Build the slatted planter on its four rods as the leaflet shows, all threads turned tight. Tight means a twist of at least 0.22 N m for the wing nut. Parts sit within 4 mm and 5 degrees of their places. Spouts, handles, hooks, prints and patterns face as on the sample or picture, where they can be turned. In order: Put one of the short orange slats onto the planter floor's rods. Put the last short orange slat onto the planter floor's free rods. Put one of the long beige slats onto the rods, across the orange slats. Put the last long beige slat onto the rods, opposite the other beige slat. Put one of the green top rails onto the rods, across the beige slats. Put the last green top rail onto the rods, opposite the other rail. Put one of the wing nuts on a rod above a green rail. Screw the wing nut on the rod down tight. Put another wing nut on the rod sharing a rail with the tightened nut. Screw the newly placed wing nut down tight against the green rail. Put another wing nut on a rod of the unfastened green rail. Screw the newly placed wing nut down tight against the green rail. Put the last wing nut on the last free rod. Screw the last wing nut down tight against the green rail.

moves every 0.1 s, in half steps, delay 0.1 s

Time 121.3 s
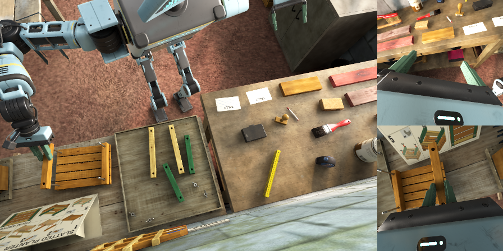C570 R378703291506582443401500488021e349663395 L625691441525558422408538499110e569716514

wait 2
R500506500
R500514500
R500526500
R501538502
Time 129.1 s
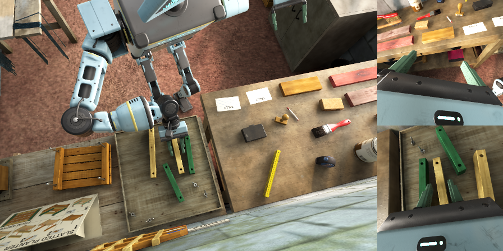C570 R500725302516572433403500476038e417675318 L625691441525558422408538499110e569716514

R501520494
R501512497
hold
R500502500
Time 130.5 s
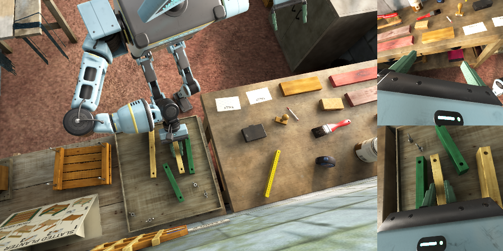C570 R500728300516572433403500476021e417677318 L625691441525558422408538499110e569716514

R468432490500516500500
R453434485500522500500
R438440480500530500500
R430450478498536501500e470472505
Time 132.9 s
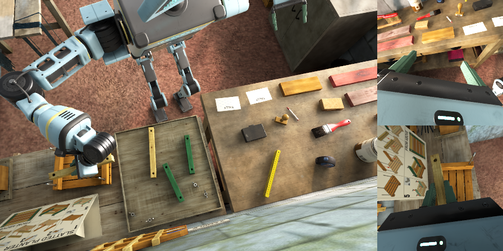C570 R406695280434573482473500596021e380652335 L625691441525558422408538499110e569716514

R460514500499518503500
R477508501500510500500
R491504501500504500500
hold
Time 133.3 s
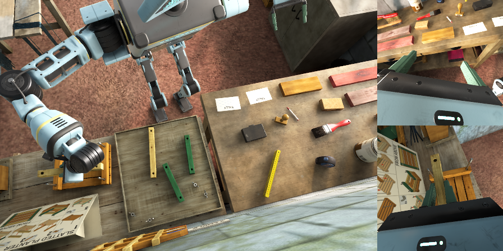C570 R396699280432573491488500599021e378653337 L625691441525558422408538499110e569716514

R500500500
R500500500
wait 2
R501500494
R500502486
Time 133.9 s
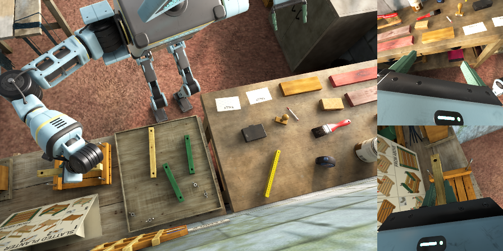C570 R396699280432572492488500599021e378653337 L625691441525558422408538499110e569716514

R502504473
R502506466
R503508467
R502512473500500500500
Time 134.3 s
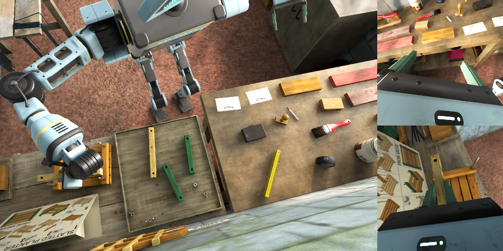C570 R396700274432572492488500599021e381652335 L625691441525558422408538499110e569716514

R501512483
R500514493
R501514497
R500514500
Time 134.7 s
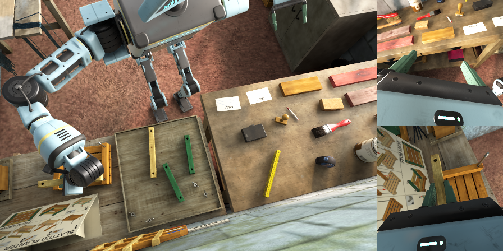C570 R396702271431572492488500599021e383653332 L625691441525558422408538499110e569716514

R500510500
hold
hold
R502500499
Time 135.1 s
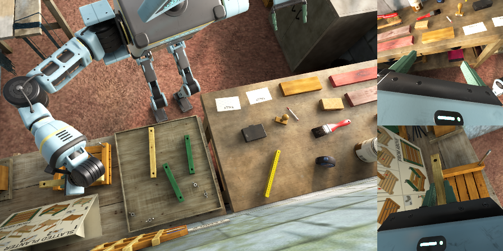C570 R396705271431572492488500599021e383654332 L625691441525558422408538499110e569716514

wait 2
R500506500
R500514500
R500526500
R500536500
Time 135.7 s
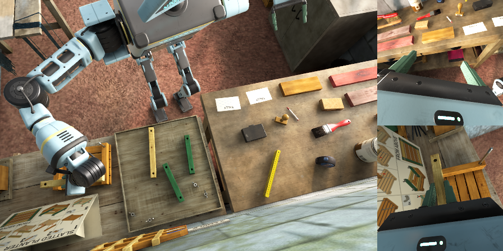C570 R396707271432572492488500599021e383654332 L625691441525558422408538499110e569716514

R500540500
R500540500
R500532500
R500522500
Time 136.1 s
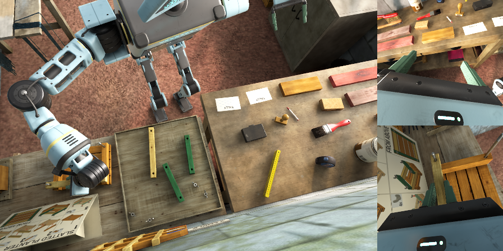C570 R396716270431572492488500599021e384657331 L625691441525558422408538499110e569716514

R502512499
R502506499
hold
R500506500
Re500494500
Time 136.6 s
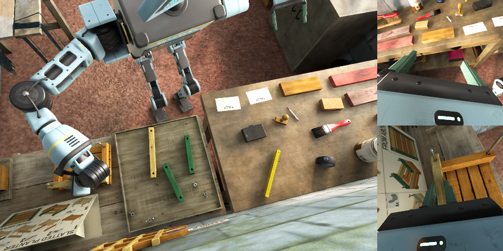C570 R396717270431572492488500599021e385658331 L625691441525558422408538499110e569716514

hold
hold
hold
R500504500
R500502500502500499514
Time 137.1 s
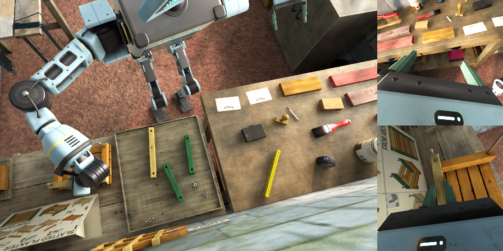C570 R396717270431572492488500599021e385657331 L625691441525558422408538499110e569716514

hold
R500500500
hold
hold
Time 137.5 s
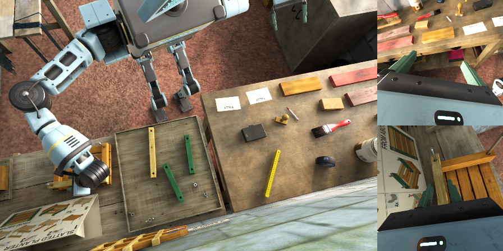C570 R396717270432573492488500599035e385657331 L625691441525558422408538499110e569716514

R500490500
R500478500
R504460502
R510446505500496500503
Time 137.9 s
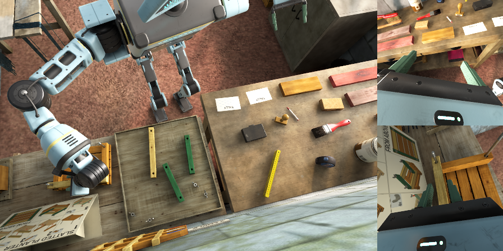C570 R397714270432573492488500599035e384656331 L625691441525558422408538499110e569716514

R523438509501490497500
R537436517501482497500
R551448525501476494500
R561464530503470493500e492480510
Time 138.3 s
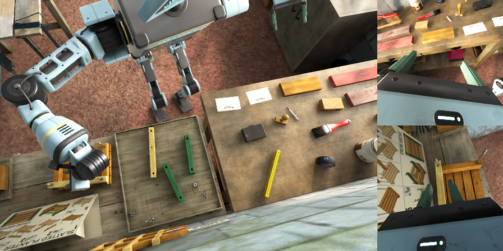C570 R403701273434574485478500598038e382653333 L625691441525558422408538499110e569716514

R565480532503466493500
R565490532504466491500
R563496529504464491500
R560498528505464492500
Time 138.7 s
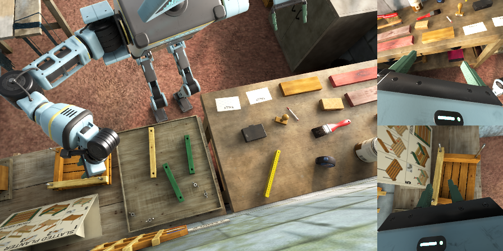C570 R417697281445578472454500589038e381650335 L625691441525558422408538499110e569716514

R558500527506466491500
R557504526506464491500
R553508523507464493500
R551510525507464493500
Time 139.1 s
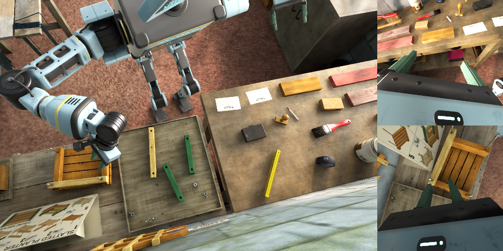C570 R429697286458582461432500573038e380650335 L625691441525558422408538499110e569716514

R552510526507464493500e503492501
R550512527508466495500
R550514527508466495500
R551518529508464495500
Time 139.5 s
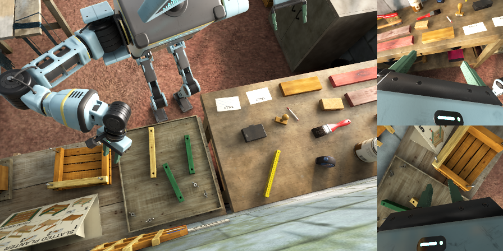C570 R440699292473586457415499553038e380649335 L625691441525558422408538499110e569716514

R551520532508464495500
R553520535508464495500
R557524537508464497500
R561526540508464497500e523496483
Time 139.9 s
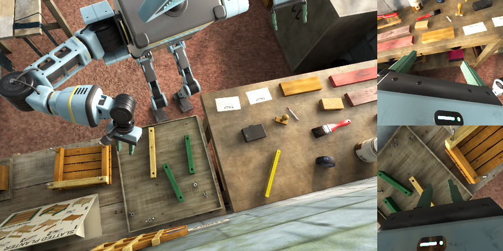C570 R452704300487589457404500528038e382650334 L625691441525558422408538499110e569716514

R562530541508464497500e530494481
R561534544509466499500
R556536540507470500500
R546532532506476498500
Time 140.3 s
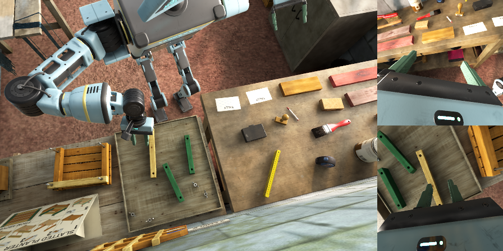C570 R465711309498592460400499502038e388650330 L625691441525558422408538499110e569716514

R531522523503484498500
R519514514502490499500
R510508508
R504502502502498499500
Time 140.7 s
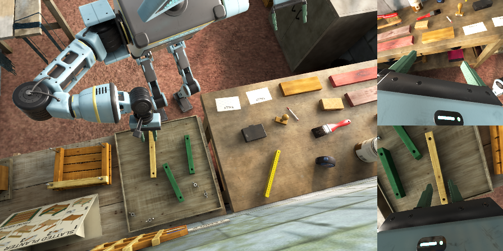C570 R471715314503593462400500491038e393651326 L625691441525558422408538499110e569716514

hold
R499500498
hold
hold
hold
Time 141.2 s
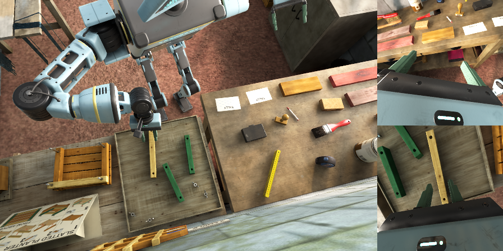C570 R471715314504593463400500490038e393652326 L625691441525558422408538499110e569716514

R500506493497500499500
R502514485496500500500
R503522479493500500500e507506496
R505526478493500500500e506506494
R503524479493500500500e504508495
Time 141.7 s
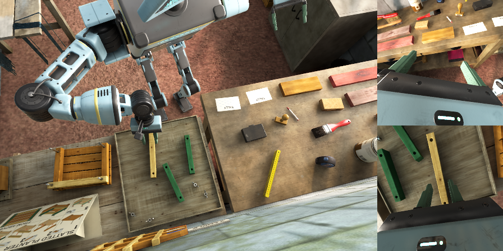C570 R472718311504592460400500490038e394653326 L625691441525558422408538499110e569716514

R502518485
R502510492497500499500
hold
hold
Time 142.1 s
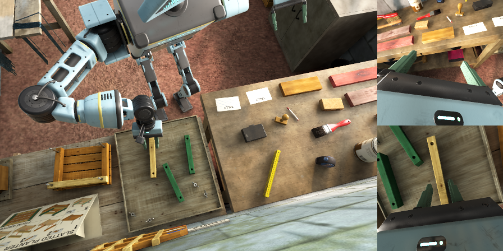C570 R472722307504590457400500490038e395654325 L625691441525558422408538499110e569716514

R500500500
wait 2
R499504498
R501510497
R501518494
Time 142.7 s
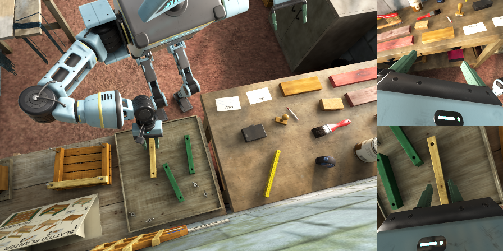C570 R472723307504590457400500490038e395654325 L625691441525558422408538499110e569716514

R500524493
R500526493
R500526493
R500520493
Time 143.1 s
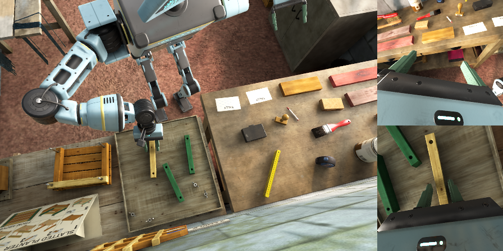C570 R473728306504590457400500490038e396657324 L625691441525558422408538499110e569716514

R500512496
hold
R500502500
R500500500500500500462
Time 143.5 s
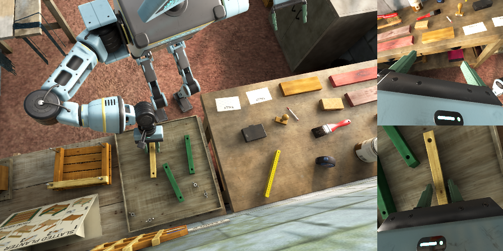C570 R473730305504590457400500490038e396658324 L625691441525558422408538499110e569716514

hold
hold
hold
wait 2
R500490500
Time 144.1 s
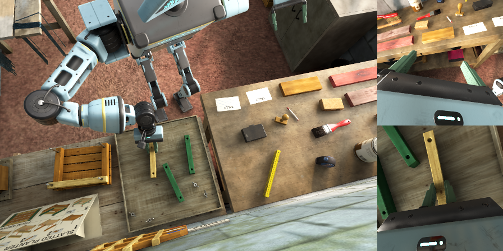C570 R473730305504590457400500490021e396658324 L625691441525558422408538499110e569716514

R500476500
R496456500500504500500e493474504
R487440501500508500500
R474426500498516501500
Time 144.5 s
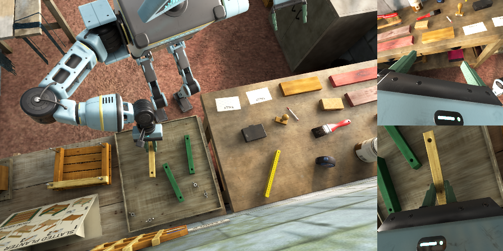C570 R472724305504590457400500492021e396656325 L625691441525558422408538499110e569716514

R461420498498524501500
R448426500500530500500
R436438500500536500500e463480528
R429448500500538500500e458488531
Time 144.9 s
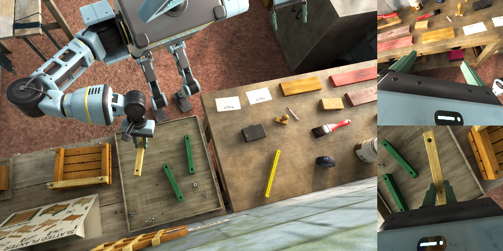C570 R462708305495590456401500511021e389650329 L625691441525558422408538499110e569716514

R425454498500538500500e458492534
R420460496501538502500
R417466496501538502500
R418472497500538500500
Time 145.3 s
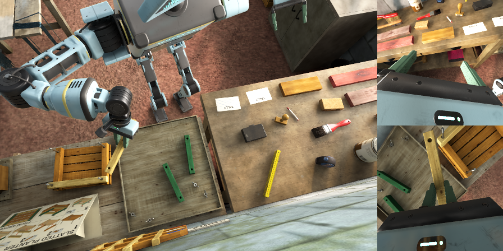C570 R445698304483590460408500539021e379649336 L625691441525558422408538499110e569716514

R420476496500538500500
R423480494501538502500
R429486493501538502500
R435492494500538500500
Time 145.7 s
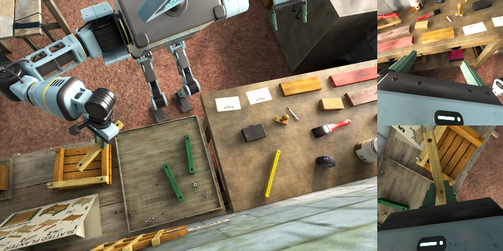C570 R428693303473590467423500563021e371653344 L625691441525558422408538499110e569716514

R440496495500538500500
R446500494498538501500
R454502494498538501500
R459504495501538502500
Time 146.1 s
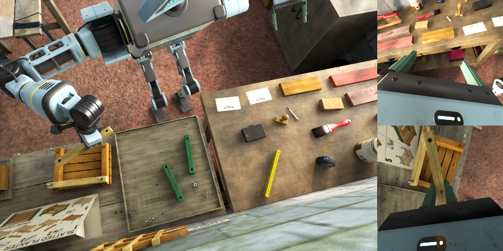C570 R416693302465590476444500583021e367656348 L625691441525558422408538499110e569716514

R464508495501538502500
R466514495498538501500
R469518496498536501500
R475518497500532500500
